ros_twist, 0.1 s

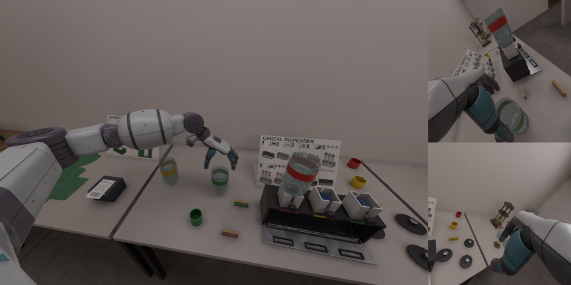R 523 -545 485, 21 -14 -97, 80 -55 25, 30, tips 22 23 153, 22 93 155, 9 54 93. L 674 208 209, 0 0 -100, -39 92 -1, 109, tips 21 7 153, 30 -123 155, 5 -123 155. Base. Camera 195 35 686, 76 33 -56, 39 -92 0

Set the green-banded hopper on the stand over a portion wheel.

right_twist: {linear: {x: 0.000, y: 0.000, z: 0.000}, angular: {x: 0.00, y: 0.00, z: 0.00}}
right_gripper: {position: 0.030}
right_thumb: {thumb_x: 0.000, thumb_y: 0.000, thumb_z: 0.000}
right_index: {index_x: 0.000, index_y: 0.000, index_z: 0.000}
right_middle: {middle_x: 0.000, middle_y: 0.000, middle_z: 0.000}
left_twist: {linear: {x: -0.001, y: 0.000, z: -0.051}, angular: {x: 0.00, y: 0.00, z: 0.00}}
left_gripper: {position: 0.109}
left_thumb: {thumb_x: 0.000, thumb_y: 0.000, thumb_z: 0.000}
left_index: {index_x: 0.000, index_y: 0.000, index_z: 0.000}
left_middle: {middle_x: 0.000, middle_y: 0.000, middle_z: 0.000}
cmd_vel: {linear: {x: 0.000, y: 0.000}, angular: {z: 0.00}}
